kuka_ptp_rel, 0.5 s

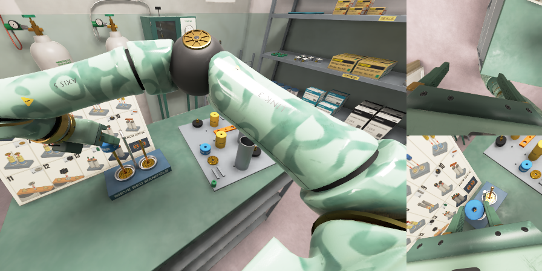R joints 120 -6 -104 75 -141 123 77, 560 3 189, 44 -41 -80, -68 -73 0, 43. L joints 156 74 -127 110 154 -127 78, 410 407 232, 0 0 -100, 0 -100 0, 110. Torso joints 276. Base. Head -34 40. Camera 162 -47 460, 63 -43 -65, -56 -83 0

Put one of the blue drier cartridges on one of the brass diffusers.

R: PTP_REL {A1 -2.90, A2 -0.08, A3 -0.87, A4 0.63, A5 -1.36, A6 -1.57, A7 2.56}
R: GRIP(32.7)
